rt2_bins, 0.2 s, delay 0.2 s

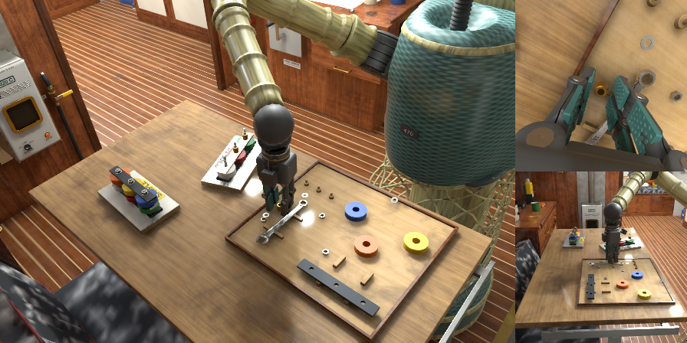R 650 -40 885, 0 0 -100, -39 92 0, 27. Camera 1128 587 1653, -43 -63 -64, -78 62 -9

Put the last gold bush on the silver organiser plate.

0 128 128 128 128 128 128 237
